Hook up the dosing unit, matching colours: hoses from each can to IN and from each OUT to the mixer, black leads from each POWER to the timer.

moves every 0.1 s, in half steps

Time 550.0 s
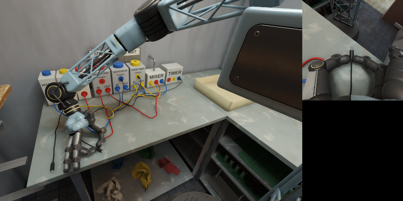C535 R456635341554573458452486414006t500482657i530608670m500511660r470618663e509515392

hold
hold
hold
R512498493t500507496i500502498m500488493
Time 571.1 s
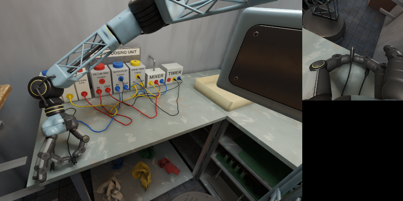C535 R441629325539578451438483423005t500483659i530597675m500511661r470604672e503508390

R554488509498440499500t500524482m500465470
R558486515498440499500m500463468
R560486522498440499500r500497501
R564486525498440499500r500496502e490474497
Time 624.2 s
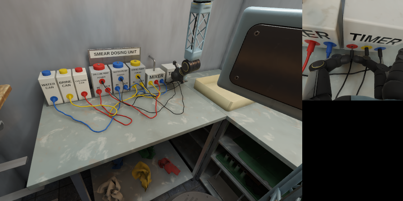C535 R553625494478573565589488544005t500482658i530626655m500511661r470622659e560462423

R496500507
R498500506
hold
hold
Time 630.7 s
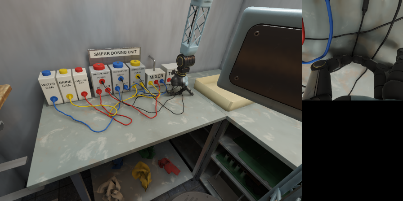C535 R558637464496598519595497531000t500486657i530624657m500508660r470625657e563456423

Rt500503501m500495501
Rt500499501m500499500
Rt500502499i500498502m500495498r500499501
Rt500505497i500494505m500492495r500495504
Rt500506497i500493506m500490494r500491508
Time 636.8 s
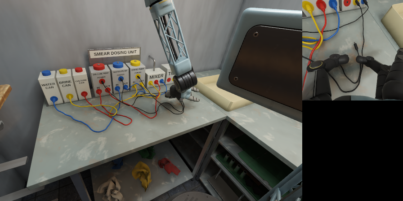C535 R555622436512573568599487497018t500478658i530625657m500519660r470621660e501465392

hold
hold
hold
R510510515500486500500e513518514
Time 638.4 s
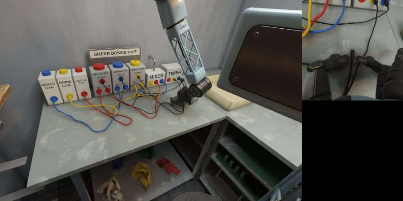C535 R562635448486572567594488533017t500479656i530625657m500519660r470625657e515484404

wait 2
Rt500502502m500497500
Rt500503501m500495500
Rt500504501
Rm500495500
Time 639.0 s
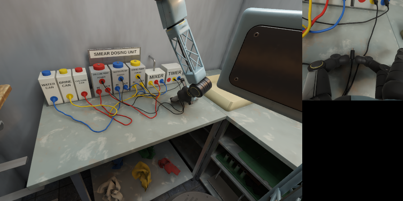C535 R562635448486573567594488533011t500481657i530625657m500515660r470625657e515484404

Rt500503501m500495500
Rm500495500
Rt500503501m500495500
Rt500499501m500499499r500499501
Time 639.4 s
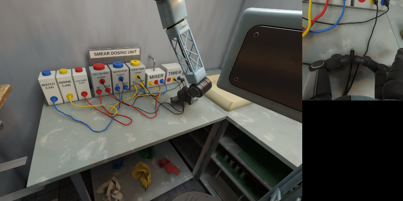C535 R562635448486573567594488533006t500482657i530625657m500512660r470625657e515484404

Rt500501500i500496503m500497498r500495504
Ri500493506r500493506
Rt500502500i500493506m500496498r500493506
Ri500492506r500493506
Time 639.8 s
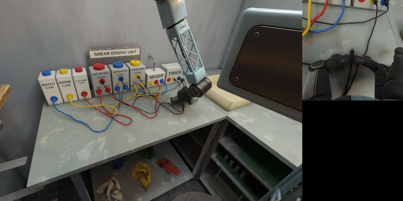C535 R562635448486573567594488533006t500482657i530619662m500511660r470623658e515484404

Ri500492506r500492506
hold
Ri500494504r500492506
Rt500501500i500498501m500498499r500498502
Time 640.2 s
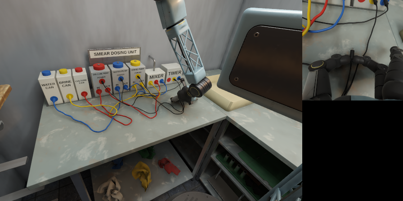C535 R562635448487573567594487533006t500482657i530611668m500511660r470621660e515484404

Rt500500499i500503498m500499500r500500501
Rt500499500m500501500r500501500
Rm500501500
Rt500498501m500502500r500502498
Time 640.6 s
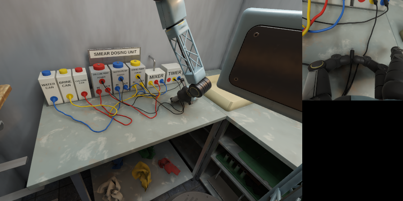C535 R562635448487573568594487533007t500482656i530614666m500512660r470622659e514484404

Rt500497501m500502500r500500499
Rt500494501m500505500r500499501
Rt500493502m500504500
Rt500493502m500502500r500498502
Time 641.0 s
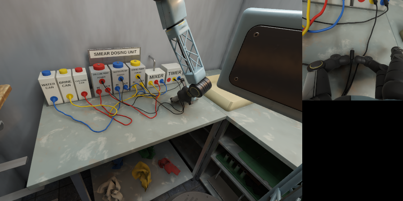C535 R563635449486573568594487533012t500480655i530614666m500516660r470623658e515484404

Rt500493503
R499504498t500493503r500499500
R499502498r500498501
R499500498t500494503
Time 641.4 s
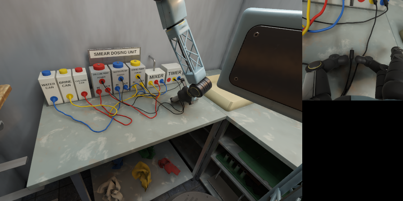C535 R563635448486573567594487533016t500477656i530614666m500517660r470622659e515484404

R499500498499504502500t500495503r500499501
R499504498500506500500t500496503
R499508498
Rr500499502
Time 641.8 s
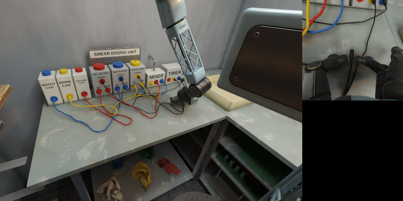C535 R563635448488572568594487531018t500475656i530614666m500517660r470622659e515483404

Rt500498503r500497503
R501508498
hold
Rt500498503
Rt500503502i500511491m500497500r500502498
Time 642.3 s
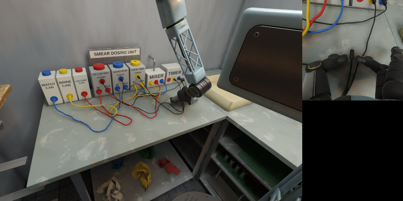C535 R563635448488573568594487531018t500475657i530614666m500517660r470622660e515483404

Rt500505501m500495500r500503497
Rt500505501m500495500
Rt500505501i500503497m500495500
Rt500504501m500495500
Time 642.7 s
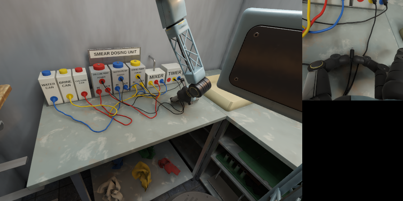C535 R562635448487573568594488531007t500480657i530624657m500511660r470625657e515483404

Rt500504501m500501500
Rt500500501m500502500
Rt500501500i500498502m500497498r500498502
Ri500493506m500494498r500493506
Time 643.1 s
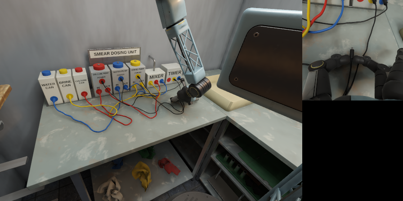C535 R562635448487573568594488531007t500482657i530625657m500511660r470625657e515483404

Rt500501500
Ri500492506r500493506
Ri500492506r500492506
R502508501500500500500i500492506
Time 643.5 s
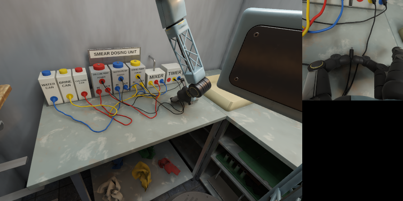C535 R563635448488573568594487530006t500481657i530614665m500510660r470621660e515483404

Ri500492505r500492506
hold
R500508500i500496502r500492506
Ri500497502
R500506500t500508497i500501500m500488493
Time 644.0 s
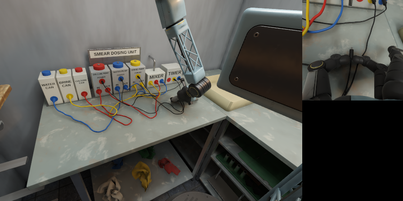C535 R563635448488573568594487530006t500481657i530607670m500510660r470620661e514483404

R500500500t500516491i500501500m500476483
R500494500t500524485i500497502m500466471r500492506
R499488502t500524484i500495503m500465470r500492506
R496484505t500526482i500494503m500464469r500492506
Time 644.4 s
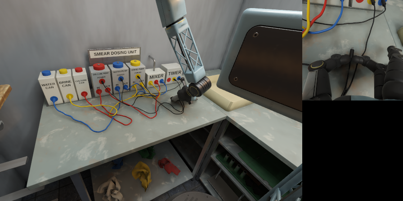C535 R563633448488573568594487530005t500481659i530605671m500509660r470614665e515482404

R498484506t500525482i500494503m500465472r500492505e498486499
R499488504t500522485i500492504m500469477r500492505
Rt500519487i500491504m500474482r500492505
R499498502t500516489i500491504m500478486r500492505
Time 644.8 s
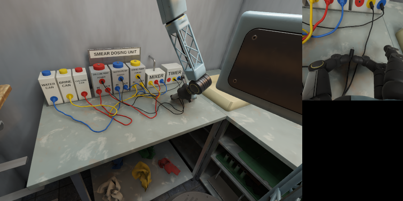C535 R562631449488573568594487531004t500481659i530598675m500508660r470606670e514479404

Rt500514491m500482489r500491504
Rr500492504
Ri500501500m500481488
Ri500502499r500496502
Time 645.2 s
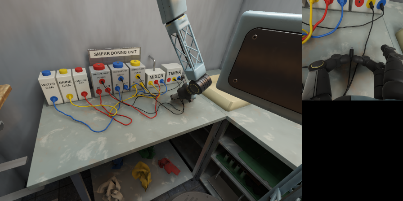C535 R562631449488573568594487531005t500481659i530591678m500509661r470597675e514479404

Rt500515491i500504498m500479485r500504498
Ri500518490r500519489
Ri500523487r500522486
Ri500522486r500522485
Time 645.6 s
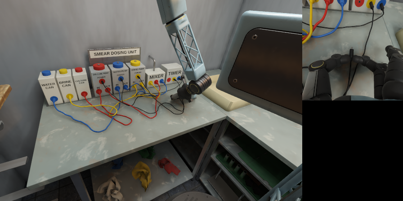C535 R562631449488573568594487531004t500481659i530602673m500509661r470607670e514479404

Ri500519486r500517486
Ri500513490r500510492
hold
Rr500501499
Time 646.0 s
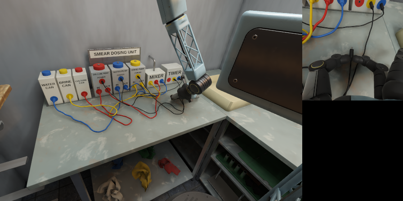C535 R562631449488573568594487531004t500481659i530625656m500509661r470626656e514479404

hold
hold
R498490514
R497480530
R498476543
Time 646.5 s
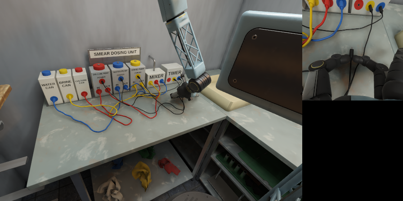C535 R562629452488572568594487530004t500481659i530624657m500509661r470626656e515477404

R497476547e509476505
R493476552500498500500
R492480554501496498500
R496484555501496498500
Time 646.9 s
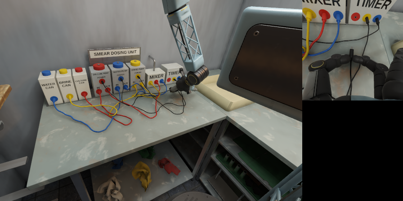C535 R561624463487572568594487532004t500481659i530624657m500509661r470626656e517471406

R496486557500494500500
R494490557500492500500e519490512
R491494558500490500500e519496512
R490500555500490500500e519504512
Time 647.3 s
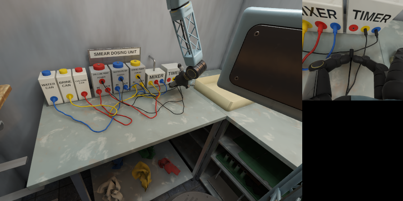C535 R559622476483573567592487537004t500482659i530624657m500509661r470626656e522469409

R492504556499492502500
R491510552499492502500
R488510547500492500500
R490508535500494500500
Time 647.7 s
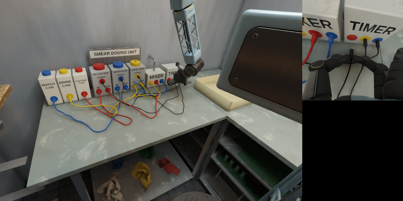C535 R557624487479573565589487543004t500481659i530624657m500509661r470626656e528471412

R491502524500496500500
R496500513e500504500
R496500505500498500500
R498500501
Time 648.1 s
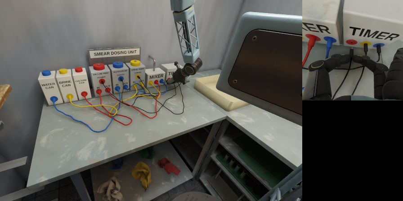C535 R556625491477573565588487545004t500481659i530624657m500509661r470626656e529472413

hold
hold
hold
hold
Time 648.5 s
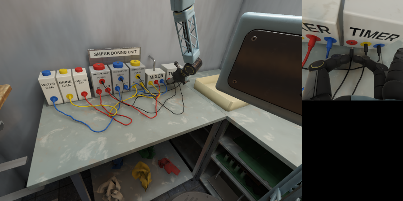C535 R556624491477573565588487545004t500481659i530624657m500509661r470626656e529472413

R496500505499500502500
R495500511501500504500
R494500513
R495500511
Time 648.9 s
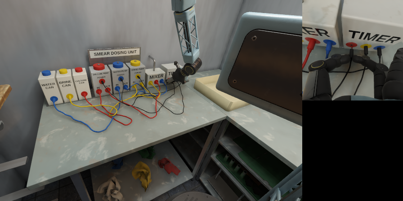C535 R555625493476572565589489545004t500481659i530624657m500509661r470626656e530472413

R493498508500498500500
R496498507
R498500506
R499500504
